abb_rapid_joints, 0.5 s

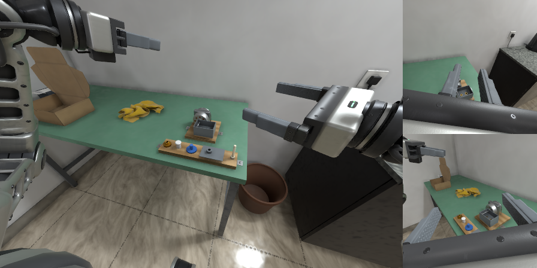R joints 36 25 -17 141 -121 65 1, 387 -24 302, 51 86 -7, 85 -50 15, 110. L joints 48 56 5 132 -108 79 19, 434 246 382, 88 -42 -22, -45 -89 -8, 31. Torso joints 306. Camera 122 26 411, 75 23 -62, 30 -95 0
T_ROB_R: MoveAbsJ [36.0,24.8,-16.8,140.8,-120.8,65.2,0.9], vmax, fine, tool0;
T_ROB_R: g_MoveTo 110.0;
T_ROB_L: MoveAbsJ [47.7,56.4,5.1,131.9,-107.5,78.7,18.7], vmax, fine, tool0;
T_ROB_L: g_MoveTo 31.3;
Set_torso [305.7];

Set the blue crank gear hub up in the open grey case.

T_ROB_R: MoveAbsJ [35.9,24.8,-16.8,140.9,-120.8,65.0,0.8], vmax, fine, tool0;
T_ROB_L: MoveAbsJ [35.2,52.9,-3.6,134.0,-120.1,77.8,20.6], vmax, fine, tool0;
